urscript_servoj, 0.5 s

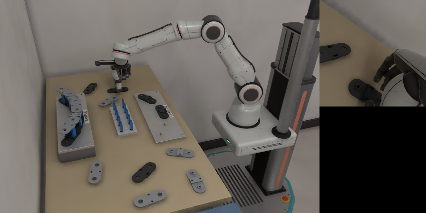R joints 17 28 82 -62 77 70, 651 -308 20, 1 0 -100, -5 -100 0, 30, tips 23 31 156, 23 102 158, 9 62 105, -14 57 94, -30 55 84. Torso joints 354. Base. Camera 809 1116 828, -22 -81 -55, -96 27 0
servoj([0.2939, 0.4888, 1.4391, -1.0747, 1.3388, 1.2280])
rq_move(200)
set_thumb([0.023, 0.031, 0.156])
set_index([0.023, 0.102, 0.158])
set_middle([0.009, 0.062, 0.105])
set_ring([-0.014, 0.057, 0.094])
set_little([-0.030, 0.055, 0.084])
set_torso([0.354])
set_base([0.000, 0.000, 0.0000])

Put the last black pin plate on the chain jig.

servoj([0.2905, 0.4956, 1.4763, -1.0853, 1.3033, 1.2771])
set_thumb([0.023, 0.032, 0.156])
set_little([-0.031, 0.056, 0.084])
